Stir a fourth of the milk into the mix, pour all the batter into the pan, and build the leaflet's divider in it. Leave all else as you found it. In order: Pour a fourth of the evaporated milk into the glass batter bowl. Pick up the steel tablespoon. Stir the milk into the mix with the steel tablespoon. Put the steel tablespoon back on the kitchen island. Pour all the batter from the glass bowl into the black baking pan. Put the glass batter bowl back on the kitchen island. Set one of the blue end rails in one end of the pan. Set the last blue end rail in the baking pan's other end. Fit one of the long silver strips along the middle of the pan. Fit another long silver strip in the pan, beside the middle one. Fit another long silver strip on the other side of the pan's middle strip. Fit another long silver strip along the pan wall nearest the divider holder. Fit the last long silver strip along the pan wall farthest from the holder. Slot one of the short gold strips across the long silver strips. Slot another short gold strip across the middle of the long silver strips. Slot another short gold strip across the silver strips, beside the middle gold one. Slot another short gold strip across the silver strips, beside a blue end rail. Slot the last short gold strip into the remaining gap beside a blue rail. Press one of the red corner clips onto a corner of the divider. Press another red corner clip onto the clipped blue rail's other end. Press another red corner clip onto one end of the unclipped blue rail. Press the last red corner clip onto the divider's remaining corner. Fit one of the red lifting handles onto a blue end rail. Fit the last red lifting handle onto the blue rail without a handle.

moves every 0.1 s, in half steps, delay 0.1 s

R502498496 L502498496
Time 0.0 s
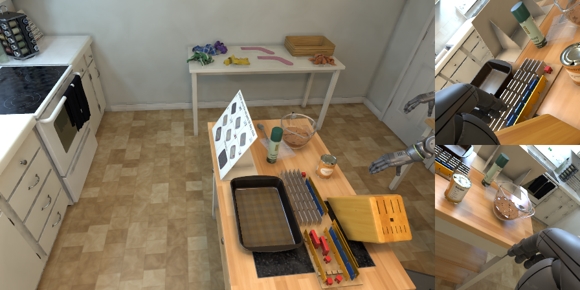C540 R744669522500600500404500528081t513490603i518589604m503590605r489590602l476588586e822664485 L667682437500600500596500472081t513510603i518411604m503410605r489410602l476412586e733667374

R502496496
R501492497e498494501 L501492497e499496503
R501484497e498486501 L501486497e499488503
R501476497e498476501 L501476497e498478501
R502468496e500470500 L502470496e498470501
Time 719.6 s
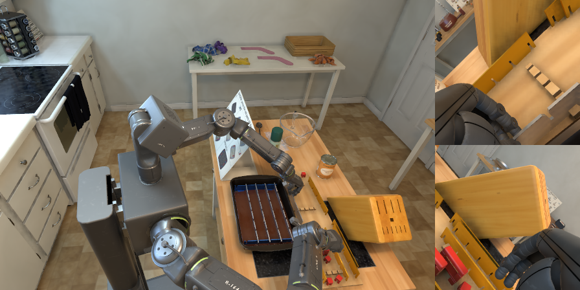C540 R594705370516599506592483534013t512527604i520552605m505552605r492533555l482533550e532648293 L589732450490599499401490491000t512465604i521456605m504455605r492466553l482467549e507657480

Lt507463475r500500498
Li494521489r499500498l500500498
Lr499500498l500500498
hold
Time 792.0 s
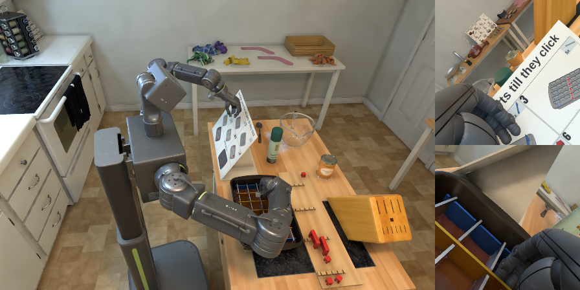C540 R557733452498599512491488599009t512528605i520550606m505550605r492534553l482533548e538668358 L523677524506600499401507513009t513471604i520450606m505450605r492467555l482467550e433643566

R496488498l500500501
R496468498
R504442502500504500500t500495500i500505500m500504500r500500501
R512420508500512500500t500492500i500508500m500508500e502454496
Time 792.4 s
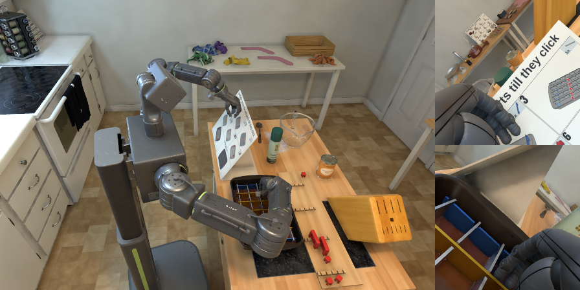C540 R557732452498599512491488599009t512528605i520550606m505551605r492534555l482533549e538668357 L523677524506600499401507513009t513471604i520450606m505450605r492467555l482467550e433643566

R524422515501522498500m500507500
R538446523501532498500
R546474529501540498500
R552492532501544498500
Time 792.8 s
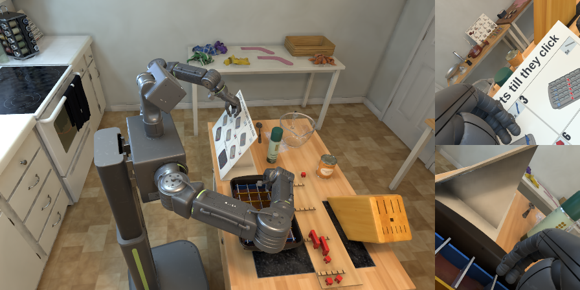C540 R561720454500599512502488599024t512521605i520557606m505558605r492534555l482533550e539660358 L523677524507600499401507513009t513471604i520450606m505450605r492467555l482467550e433643566

R553496532501546498500
R553498532501546498500
R552498532502546496500
R552498532502546496500e515494546
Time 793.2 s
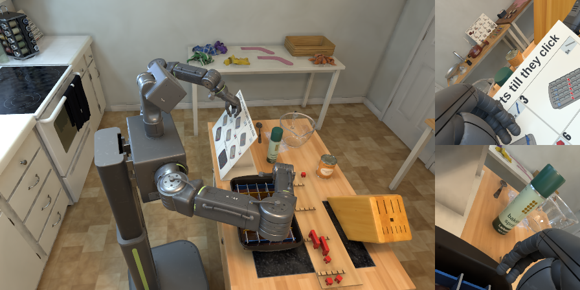C540 R570719460503599511528488595025t512521605i520558606m505558605r492534555l482533550e541656364 L523677524506600499401507513009t513471604i520450606m505450605r492467555l482467550e433643566

R554500531502546496500e515500550
R553500532503546497500
R553498532503546497500
R553498532502546496500
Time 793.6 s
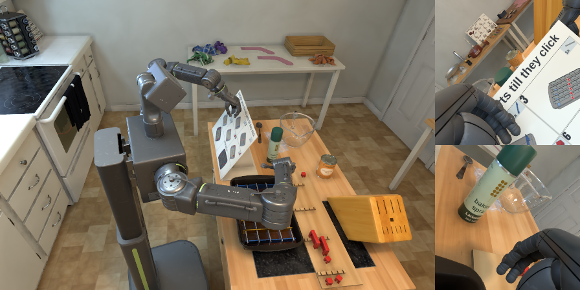C540 R580719465507599511552487584025t512521605i520558606m505558605r492534555l482533550e544655372 L523677524506600499401507512009t513471604i520450606m505450605r492467555l482467550e433643566

R553498532502546496500
R553500532502546496500
R553500532502546496500
R553502532502546496500
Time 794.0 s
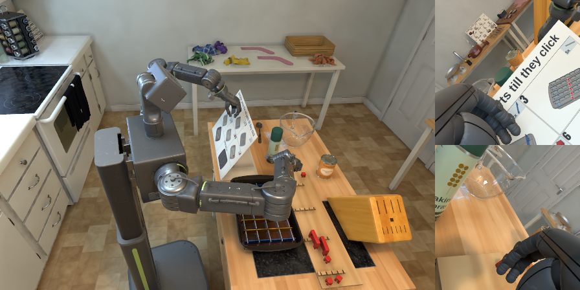C540 R589718471511599509573486567025t512521605i520558606m505558605r492534555l482533550e545658381 L523677524506600499401507512009t513471604i520450606m505450605r492467555l482467550e432643566

R554500531502546496500e503510578
R553500532502546496500
R553500532500546496500
R553500532499548497500
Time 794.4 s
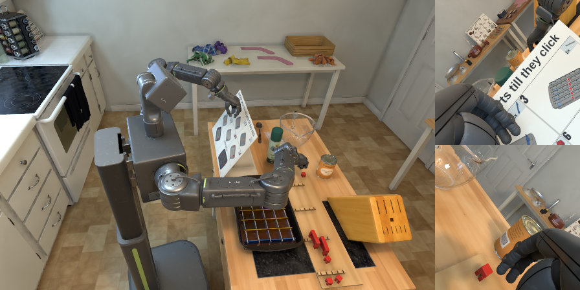C540 R599719477514599507588484545025t512521605i520558606m505558605r492534555l482533550e546660394 L523677524506600499401507512009t513471604i520450606m505450605r492467555l482467550e432643566

R552506532501546498500
R552518532502546496500
R541540525502538496500
R527564514500526496500
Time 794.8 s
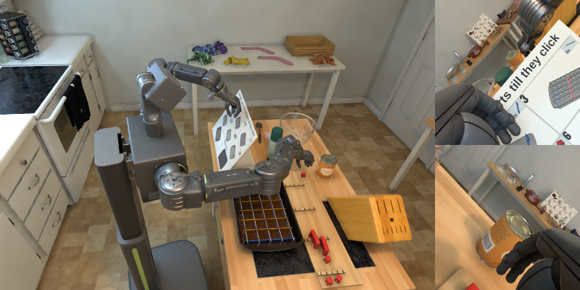C540 R609720483516599503597484520025t512521605i520558606m505558605r492534555l482533550e543664411 L523677524506600499401507512009t513471604i520450606m505450605r492467555l482467550e432643566

R511564505499514497500
R503544499
hold
hold
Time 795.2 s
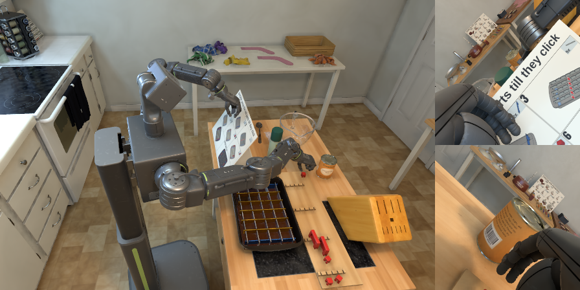C540 R613729485517599501598483508025t512521605i520558606m505558605r492534555l482533550e538672422 L523677524506600499401507512009t513471604i520450606m505450605r492467555l482467550e433643566

hold
hold
hold
hold
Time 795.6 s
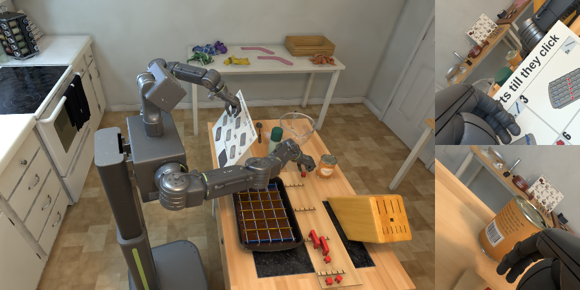C540 R613730485517598501598483508025t512521605i520558606m505558605r492534555l482533550e538672423 L523677524507600499401507513009t513471604i520450606m505450605r492467555l482467550e432643566

R498498495
hold
hold
hold
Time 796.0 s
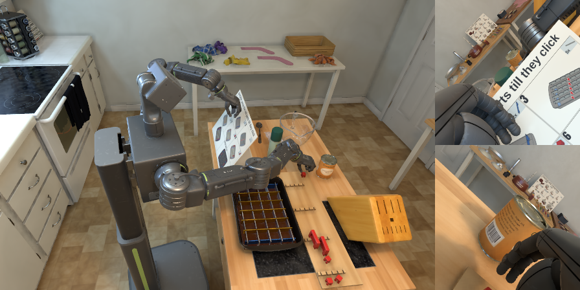C540 R613730485517598501598483508025t512521605i520558606m505558605r492534555l482533550e538672423 L523677524506600499401507513009t513471604i520450606m505450605r492467555l482467550e432643566

R494510495501504503500
R492522494503506503500
R494526495503506503500
R495524496e488526512
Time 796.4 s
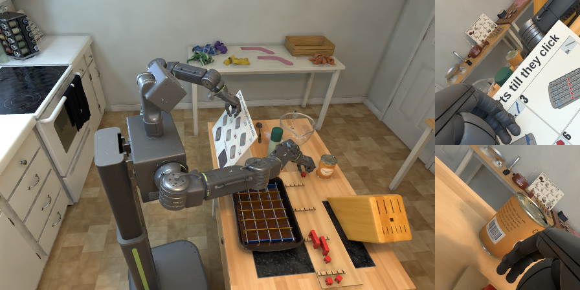C540 R612732485516599501598484506025t512521605i520558606m505558605r492534555l482533550e538673423 L523677524506600499401507513009t513471604i520450606m505450605r492467555l482467550e432643566

hold
hold
hold
hold
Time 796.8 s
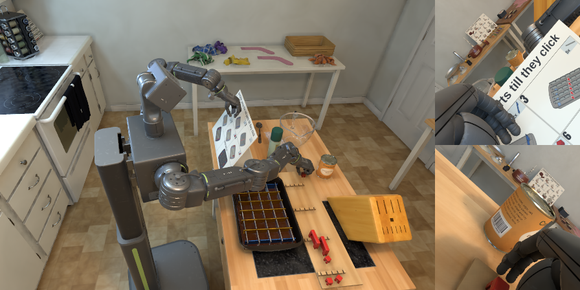C540 R612735485516599501599484505025t512521605i520558606m505558605r492534555l482533550e537676424 L523677524506600499401507513009t513471604i520450606m505450605r492467555l482467550e432643566

Rt501504500i500496500m500497500
Rt501506500i500494500m500495500
Rm500495500
Rt500505499i499497499m500498499
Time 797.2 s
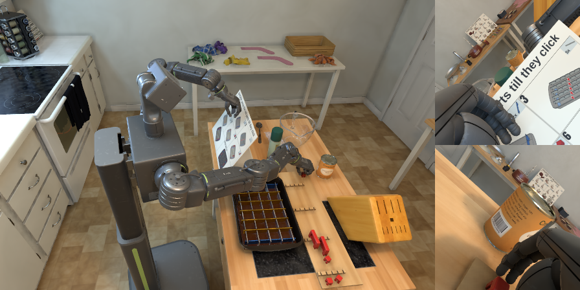C540 R612735485516599501599484505020t513523605i520555606m505556605r492534555l482533550e537676424 L523677524506600499401507513009t513471604i520450606m505450605r492467555l482467550e432643566

Rt501515495i499493497m500494497r500500498l501500499
Rt502522492i498490496m500491496l501500498
Rt502521491i498489496m500490496r500500497
Rt503524489i498487495m499488495l501500498
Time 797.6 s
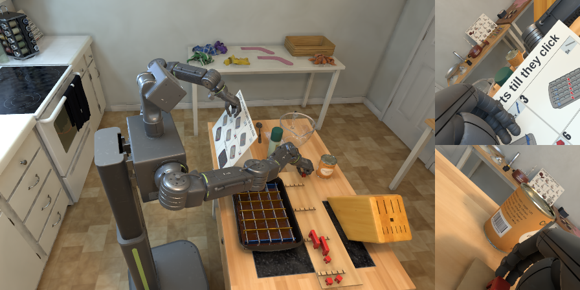C540 R612735485516599501599484505013t513527604i520553605m505554605r492534554l482533549e537676424 L523677524506600499401507513009t513471604i520450606m505450605r492467555l482467550e432643566

Rr500500498l501500498
Rt503524489i498486495r500500498
Rr500500498l500500498
R497484497t503523490i498487495r500500498l500500498
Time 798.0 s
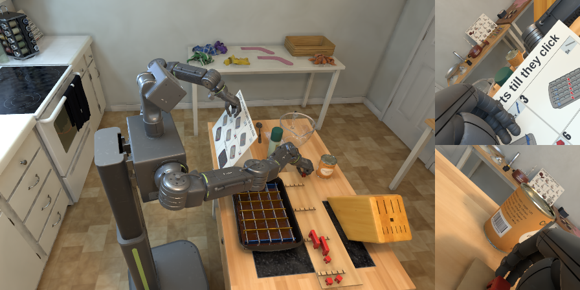C540 R612735485516599501599484505012t513528604i520553605m505553605r492534552l483533546e537676424 L523677524506600499401507513009t513471604i520450606m505450605r492467555l482467550e432643566

R497460497t502522491i499487496m500490496r500500498e509490491
R494434495500496500500t502520492i499488496r500500498l500501498
R487414490500490500500t502519492i499489496m500491496r500501498
R479420484500478500500t502518494i498490497
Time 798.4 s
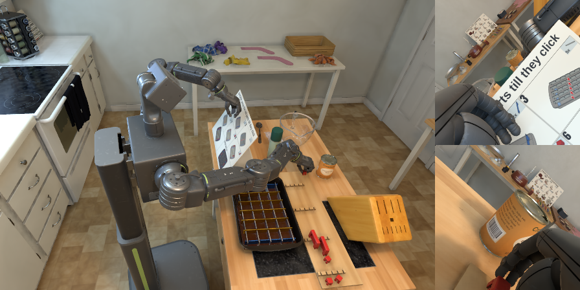C540 R612730485516599501599484505013t513528604i520552605m505553605r492534549l483533544e538674421 L523677524506600499401507513009t513471604i520450606m505450605r492467555l482467550e432643566

R468448479499466502500t502516494i498491497m500492497l500501499
R461476474499458502500m500493497r499501499
R459492473499454502500t502515495i499492498
R459498475499452502500i499492497l500501500
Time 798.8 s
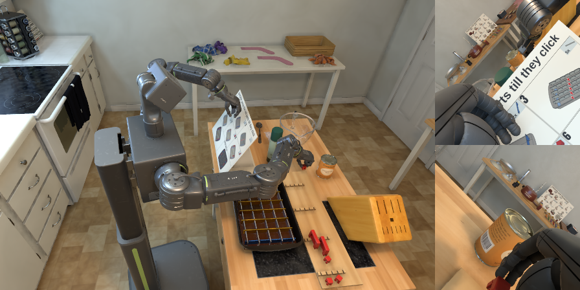C540 R608720482515599503596484522013t513527604i520552605m506553605r492535548l482534543e544669408 L523677524507600499401507513009t513471604i520450606m505450605r492467555l482467550e432643566

R459500475499452502500t502518494i499490497m499492497r500501499
R457500474499452502500i499491497
R457500474499452502500e502492435
R457500474499452502500
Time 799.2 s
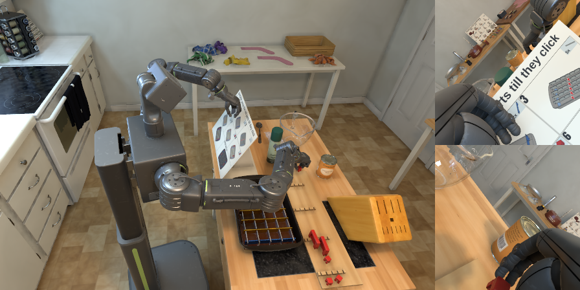C540 R601719479514599507587485548013t513527604i520552605m505553605r491536547l482535543e545669394 L523677524506600499401507513009t513471604i520450606m505450605r492467555l482467550e432643566

R457500474499452502500t501516494m500493497
R459498475499452502500
R459498475499452502500t501515495i498492498m500494498
R459500475499452502500
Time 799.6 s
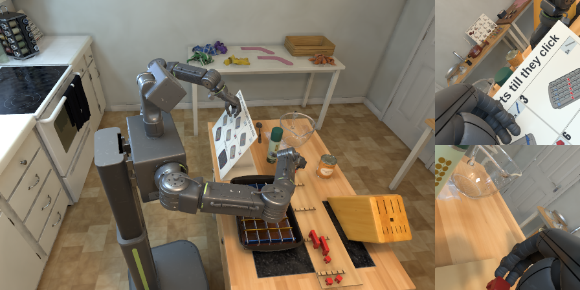C540 R594719475511599509570485570013t512527604i520552605m505553605r492536547l482535543e545668384 L523677524506600499401507513009t513471604i520450606m505450605r492467555l482467550e432643566

R459500475499452502500t502515495
R459500475499452502500
R459500475501452503500t502513495i499493497
R458500477501452503500t502513496m499494498
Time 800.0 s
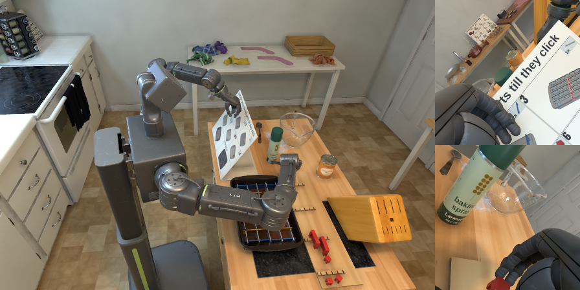C540 R587719471508599511547487587013t512527604i519552606m506553605r492536547l482535543e544667377 L523677524506600499401507513009t513471604i520450606m505450605r492467555l482467550e432643566

R458500477499452502500t501512496m499495498
R458500477499452502500t502516494i499492497m499493497
R458500477499452502500t502520492i499490496m500491496
R460506478499454502500t503522491i499489496m500490496
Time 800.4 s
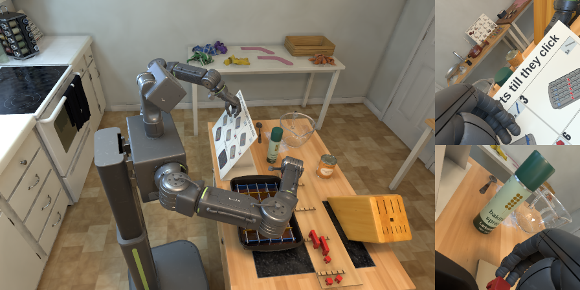C540 R580719467504599512521487597013t513527604i519552605m505553605r492536547l482535543e543669372 L523677524506600499401507513009t513471604i520450606m505450605r492467555l482467550e432643566

R463518479499458502500t503523491i498488496e496518494
R472528483500468500500t503524490m499489495
R483536490500480500500i498488496
R492530494t502522491m500490496
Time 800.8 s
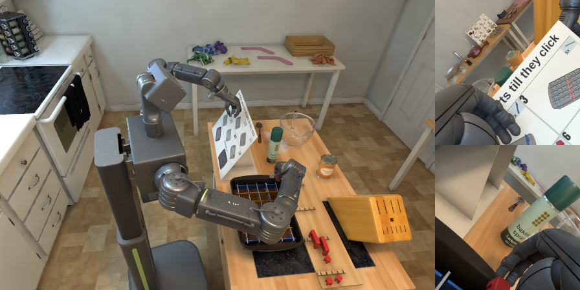C540 R574722464501599512497488599013t513527604i519552605m505553605r492536547l482535543e542672370 L523677524506600499401507513009t513471604i520450606m505450605r492467555l482467550e432643566

R496520498t502520492i499489496m500491496
Rt502519493i499490497m500492497
Rt502517494
Ri499491497m500493497
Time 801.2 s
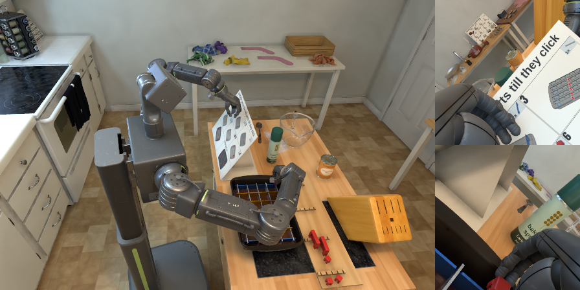C540 R573726464500599513493487599013t513527604i520552605m505553605r492536547l482535543e542675371 L523677524506600499401507513009t513471604i520450606m505450605r492467555l482467550e433643566

R497498497t501515494
Rt501514495i499492497m500494497
R497498497503502497500i499493498
R496500498505502494500t502517494i499492497m500493497
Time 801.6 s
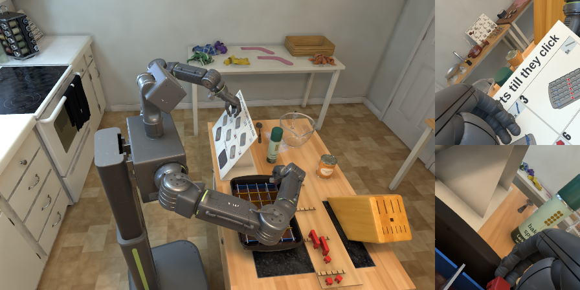C540 R573726464500599512493488599013t512527604i520552605m505553605r492536547l482535543e542675371 L523677524506600499401507513009t513471604i520450606m505450605r492467555l482467550e432643566

R496502498506502492500t502521492i498490497m500491497
R497502497506502492500t502522491i498489496m499490496
R497504497505502494500t503523491
R499506497t503522491
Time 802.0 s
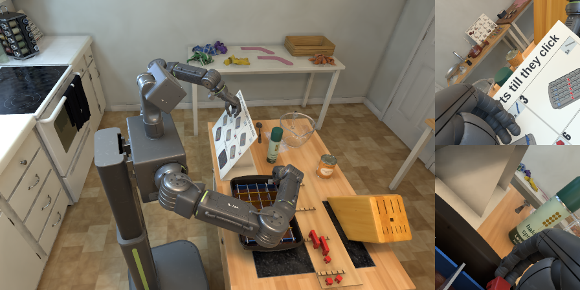C540 R573726464504599515494485599013t512527604i520552605m505553605r492536547l482535543e541675369 L523677524506600499401507513009t513471604i520450606m505450605r492467555l482467550e432643566

R498510499501500498500
R498510499t502520492m500491496
Rt502519493i499490497
Rm500492497
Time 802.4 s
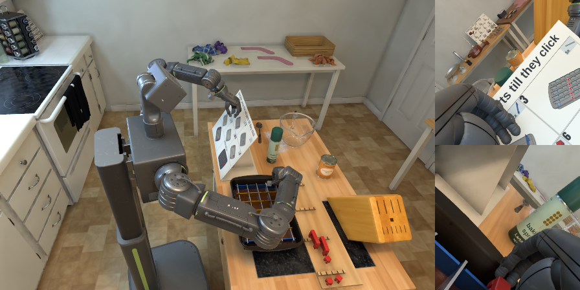C540 R573728464506598516494484598013t512527604i520552605m504553605r492536547l482535543e541676368 L523677524506600499401507513009t513471604i520450606m505450605r492467555l482467550e433643566

Rt502518494
Rt502517494i498491497
Rt502516495i498492497m500493497
Rt502515495
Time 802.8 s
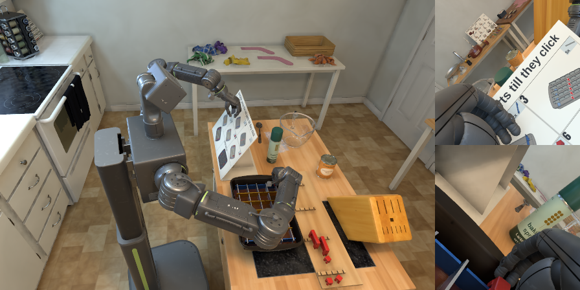C540 R573728464506598516494484598013t512527604i520552605m504553605r492536547l482535543e541676368 L523677524506600499401507513009t513471604i520450606m505450605r492467555l482467550e432643566

R499502497t502513496i499493498m500494498
R499504497
R497508497t501515495i499492498
R497510497
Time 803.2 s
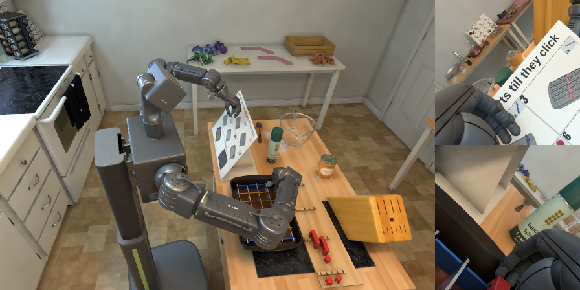C540 R573729464506598516494484598013t513527604i520553605m505553605r492536547l482535543e541677368 L523677524506600499401507513009t513471604i520450606m505450605r492467555l482467550e432643566

R497510497
R499510497
R499512497t502514495
hold
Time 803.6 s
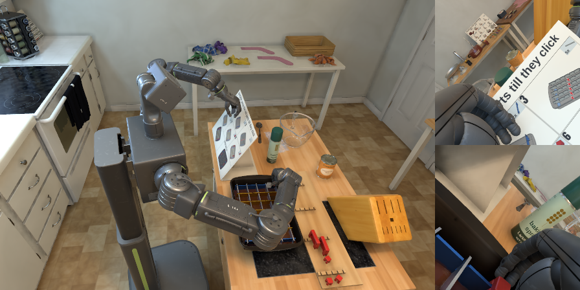C540 R573730463506598517494484598013t512527604i520552605m505553605r492536547l482535543e541677368 L523677524507600499401507513009t513471604i520450606m505450605r492467555l482467550e433643566

hold
Rt502515495i499491497m500492497
Rt502517494i499490496m500491496
Rt502518494i498489496
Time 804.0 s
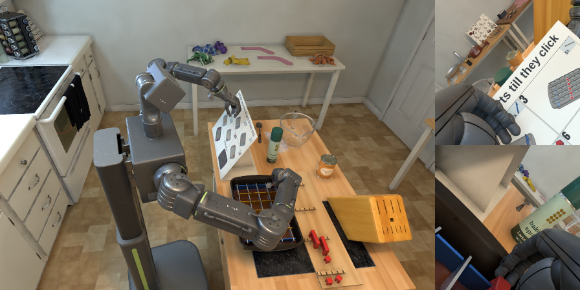C540 R573730463506598517494483598013t512527604i520553606m505553605r492536547l482535543e541678368 L523677524507600499401507513009t513471604i520450606m505450605r492467555l482467550e433643566

hold
R496506498t502520493i498488496m500490496
R496500498500500500500t502521492
R496496498
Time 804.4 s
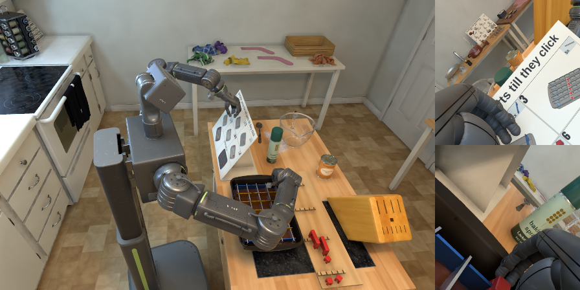C540 R573730463506598517494484598013t512527604i520552605m505553605r492536547l482535543e541678368 L523677524507600499401507513009t513471604i520450606m505450605r492467555l482467550e433643566

R496492498
R495492498t502519493i498489496
R495492498t502518493i498490496m499491496
Rt502516494i498491497m499492496
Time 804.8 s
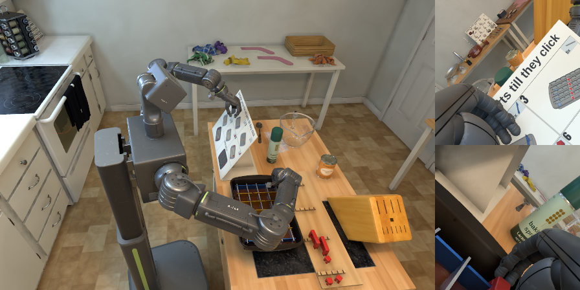C540 R573729464506598517494484598013t512527604i520552605m505553605r492536547l482535543e541677368 L523677524506600499401506513009t513471604i520450606m505450605r492467555l482467550e433643566

Rt502515495i498492497m499493497
hold
Rt503517494i499491497m500493497
Rt503518494m500492497
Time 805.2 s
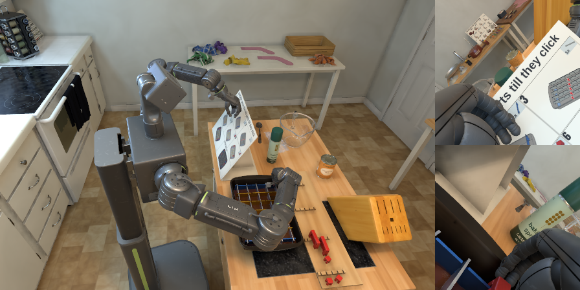C540 R572729463506598517494484598013t512527604i519552605m505553604r492536547l482535543e541677368 L523677524507600499401507513009t513471604i520450606m505450605r492467555l482467550e432643566

R498498499t503519493i499490497
R498492499
R498484499t502519493
R498486499496500500500
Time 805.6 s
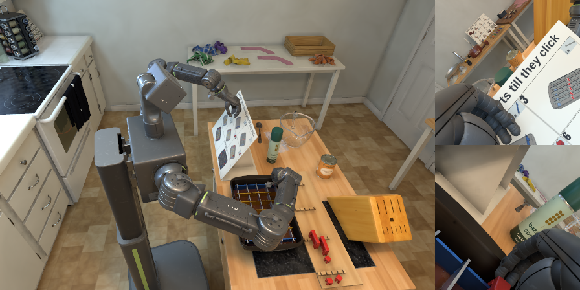C540 R572728464506598517494484598013t513527604i520552605m505553605r492536547l482535543e541677368 L523677524506600499401507513009t513471604i520450606m505450605r492467555l482467550e433643566

R500494500493502501500t502518494i499491497
R500504500493500501500
R498510499495500502500t502516494m500493497
R498512499t501516495
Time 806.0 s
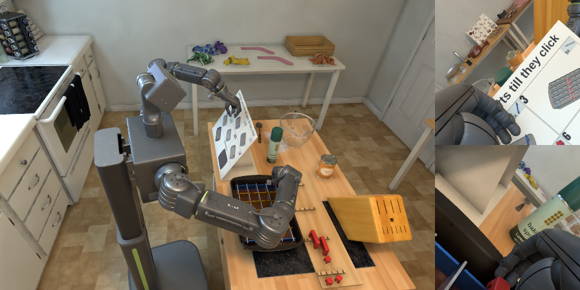C540 R572727464506599514494487599013t513527604i520552605m505553605r492536547l482535543e541675369 L523677524506600499401507513009t513471604i520450606m505450605r492467555l482467550e433643566

R498512499t501515495i498492497m500494497
R498508499m500494498
Rt502514496i498493498
Rt502515495i499492498
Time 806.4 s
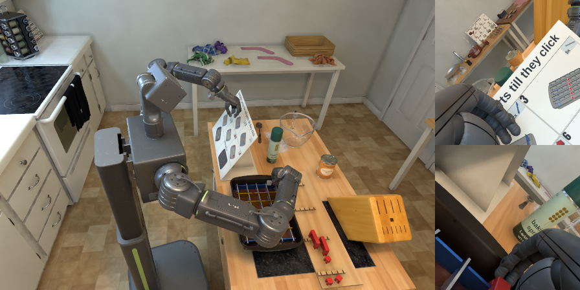C540 R572729464505599513494488599013t512527604i520552605m505553605r492536547l482535543e541676370 L523677524506600499401507513009t513471604i520450606m505450605r492467555l482467550e433643566

Rt502516494m500493497
Rt502516495
Rt502514495i499492497m499494497
Rt501507498i499496499m500497499
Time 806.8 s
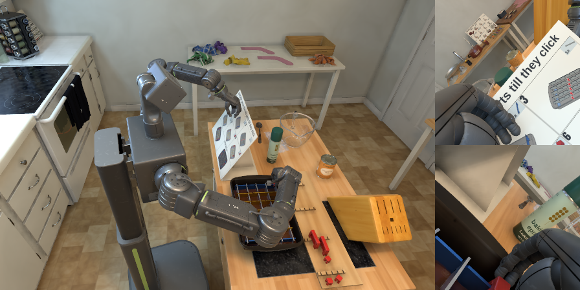C540 R572729464505599513494488599013t512527604i520552605m506553605r492536547l482535543e541676370 L523677524506600499401507513009t513471604i520450606m505450605r492467555l482467550e433643566

Rt500501500i499500500m500500501
Rt500499500i500501500m500501500
Rt500499500i500502500m500502500
Rt500498500i500502500m500503500
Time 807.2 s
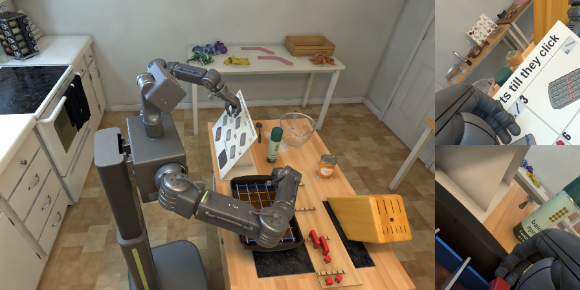C540 R572729464505599513494488599016t512525605i520553606m505553605r492536547l482535543e541676370 L523677524506600499401507513009t513471604i520450606m505450605r492467555l482467550e433643566

Ri500502500
Rm500504501
R498500499
Rm500504501
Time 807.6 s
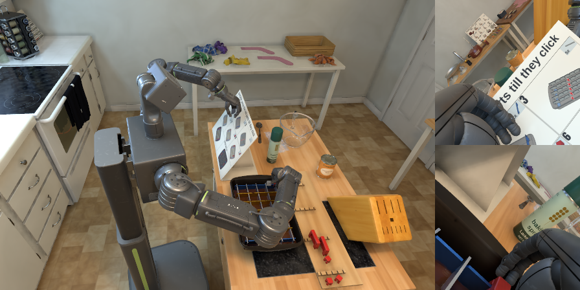C540 R572729464505599513494488599019t512523605i520555605m505554604r492536547l482535543e541676370 L523677524506600499401507513009t513471604i520450606m505450605r492467555l482467550e433643566

Rm500505501
hold
hold
R497492501m501505501
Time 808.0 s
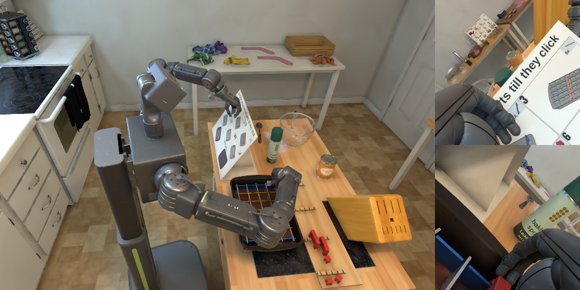C540 R572729463505599513494488599019t512523605i520555605m505555604r492536547l482535543e541676369 L523677524506600499401507513009t513471604i520450606m505450605r492467555l482467550e433643566

R499486502m501506501e503488503
R500478504496498505500
R502478505492496512500
R501482503i500501500m500498500r500499501l500499501
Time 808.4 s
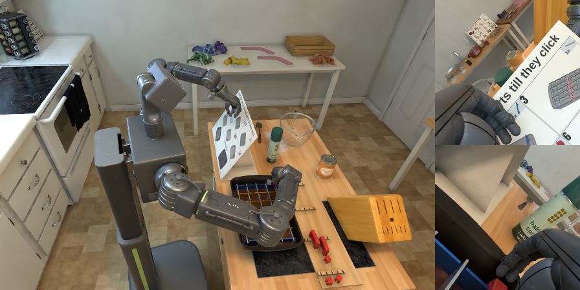C540 R572728464504599512494488599022t512523605i520555605m506560605r492536547l482535543e542675370 L523677524506600499401507513009t513471604i520450606m505450605r492467555l482467550e433643566

R500490500495498506500m499496500l500500502
Rr500498505l500499503
Rr500499504l501498504
Rm500499500l501498504
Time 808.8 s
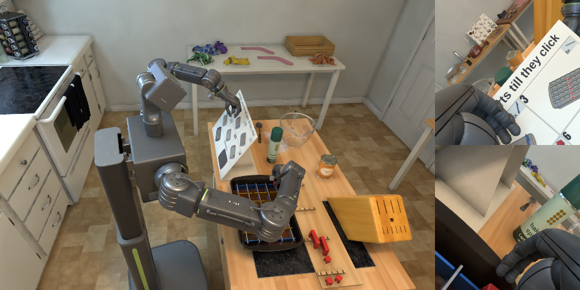C540 R573726464499600509493491599021t512523605i520556605m505557605r492535549l482535545e543674373 L523677524506600499401507512009t513471604i520450606m505450605r492467555l482467550e432643566

Rr500500502l500500502
Rr500500502l500500502
hold
R501500498r500500502l500499502
